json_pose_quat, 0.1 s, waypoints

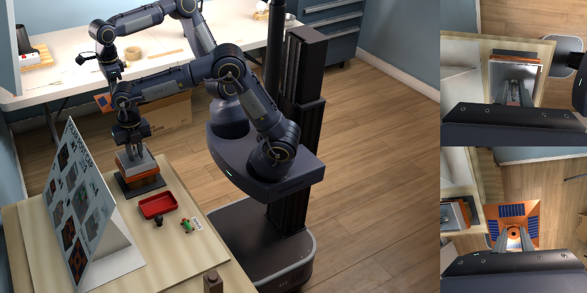R 477 -230 222, 0 0 -100, 0 -100 0, 26. L 497 12 122, 0 0 -100, -100 0 0, 22. Base. Camera 731 1054 978, -36 -69 -62, -88 47 -1
{"right": {"position": [0.477, -0.230, 0.222], "rotation": [0.000, -1.000, 0.000, 0.000], "gripper": 0.026}, "left": {"position": [0.497, 0.012, 0.122], "rotation": [0.000, -0.707, 0.707, 0.001], "gripper": 0.022}, "base": [0.000, 0.000, 0.000]}

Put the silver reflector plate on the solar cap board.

{"right": {"gripper": 0.019}, "left": {"position": [0.497, 0.012, 0.159], "rotation": [-0.002, -0.710, 0.704, 0.001], "gripper": 0.015}}
